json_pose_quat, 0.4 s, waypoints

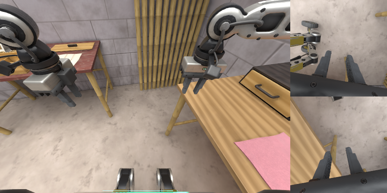R 383 -171 977, 0 0 -100, 5 100 0, 33. L 339 248 978, 0 0 -100, 100 -1 0, 33. Base. Head 0 48. Camera 119 1 1235, 67 0 -74, 0 -100 0
{"right": {"position": [0.383, -0.171, 0.977], "rotation": [0.001, -0.025, -1.000, -0.001], "gripper": 0.033}, "left": {"position": [0.339, 0.248, 0.978], "rotation": [0.002, 0.711, 0.703, 0.001], "gripper": 0.033}, "base": [0.000, 0.000, 0.000], "head": [0.001, 0.839]}

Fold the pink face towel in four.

{"right": {"position": [0.383, -0.172, 0.977]}, "base": [0.025, -0.003, -0.205]}
